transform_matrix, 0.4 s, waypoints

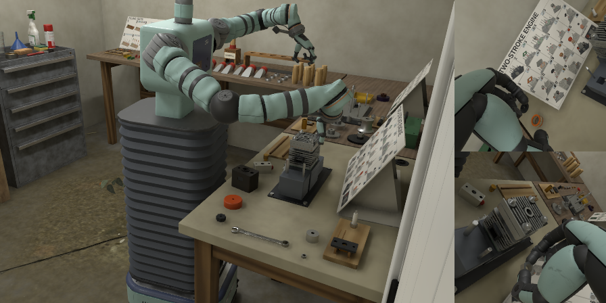R 540 -199 220, 0 0 -100, -17 99 0, 4, tips 15 27 91, 15 48 92, 5 38 53. L 418 220 365, 0 -1 -100, -91 42 0, 25, tips 14 -14 91, 13 -65 92, 5 -37 62. Base. Camera 604 -1379 694, -26 87 -41, 95 30 3
right matrix: -0.985 -0.171 0.002 0.540 -0.171 0.985 0.000 -0.199 -0.002 -0.001 -1.000 0.220; gripper: 0.004; thumb: 0.015 0.027 0.091; index: 0.015 0.048 0.092; middle: 0.005 0.038 0.053
left matrix: -0.421 -0.907 -0.001 0.418 -0.907 0.421 -0.006 0.220 0.006 -0.001 -1.000 0.365; gripper: 0.025; thumb: 0.014 -0.014 0.091; index: 0.013 -0.065 0.092; middle: 0.005 -0.037 0.062
base: 0.000 0.000 0.000

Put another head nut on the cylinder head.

right matrix: -0.985 -0.174 0.003 0.540 -0.174 0.985 -0.002 -0.199 -0.003 -0.003 -1.000 0.220; gripper: 0.000; thumb: 0.015 0.034 0.088; index: 0.016 0.041 0.087
left matrix: -0.421 -0.907 -0.002 0.419 -0.907 0.421 0.000 0.219 0.000 0.002 -1.000 0.365; index: 0.013 -0.065 0.091; middle: 0.005 -0.037 0.061
base: -0.012 -0.020 0.195
